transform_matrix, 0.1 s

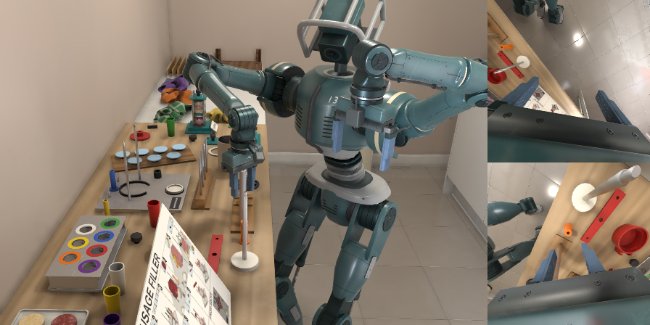R 416 -9 171, -1 -1 -100, 100 -2 -1, 48. L 400 337 389, 0 0 -100, 0 100 0, 110. Base. Camera 1225 863 826, -61 -66 -43, -73 68 1
right matrix: 0.018 1.000 -0.010 0.416 1.000 -0.019 -0.007 -0.009 -0.007 -0.010 -1.000 0.171; gripper: 0.048
left matrix: -1.000 0.000 0.000 0.400 0.000 1.000 0.000 0.337 0.000 0.000 -1.000 0.389; gripper: 0.110
base: 0.000 0.000 0.000

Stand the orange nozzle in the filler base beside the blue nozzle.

right matrix: 0.018 1.000 -0.008 0.417 1.000 -0.019 -0.005 -0.005 -0.005 -0.008 -1.000 0.128
left matrix: -1.000 0.000 -0.001 0.400 0.000 1.000 -0.001 0.338 0.001 -0.001 -1.000 0.389
